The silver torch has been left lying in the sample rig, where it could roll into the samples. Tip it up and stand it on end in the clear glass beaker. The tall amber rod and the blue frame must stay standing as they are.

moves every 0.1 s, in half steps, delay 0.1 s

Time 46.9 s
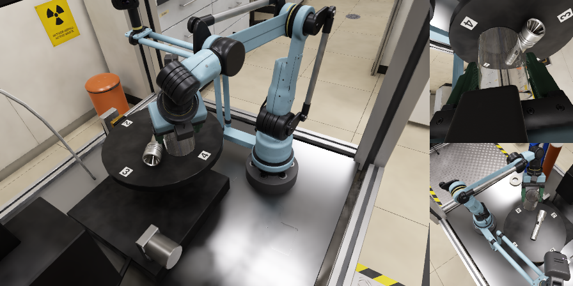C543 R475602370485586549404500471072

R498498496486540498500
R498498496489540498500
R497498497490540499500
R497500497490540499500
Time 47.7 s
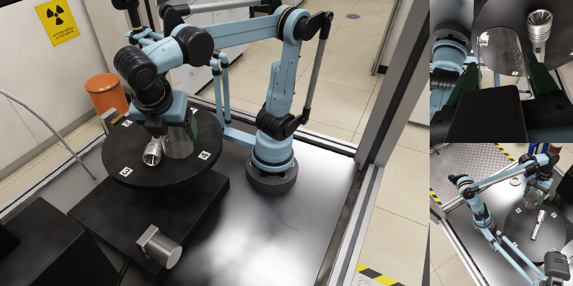C543 R474602369509592537403500525072

R499498499496540502500
R499500499496542502500
R497500500497542500500
R497500500499542501500
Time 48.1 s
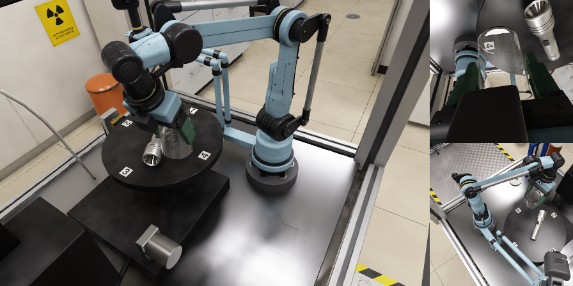C543 R474602369518594530414500552072

R497500500500542500500
R499500501500540500500
R497500503500540500500
R499500501501542499500
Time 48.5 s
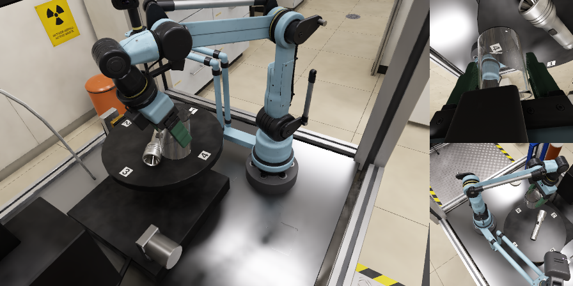C543 R474602369526594524432500573072

R499500501501542499500
R499502501501542499500
R499502501501542499500
R499500501501542496500
